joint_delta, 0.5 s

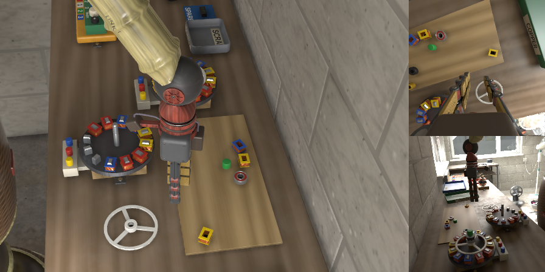R joints 24 17 38 91 1 34 -4, 526 -216 96, 0 1 -100, -36 -93 -1, 37. Torso joints 258. Camera 356 -916 984, 21 66 -72, 96 -26 4

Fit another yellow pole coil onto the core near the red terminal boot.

R546609471387491531601500
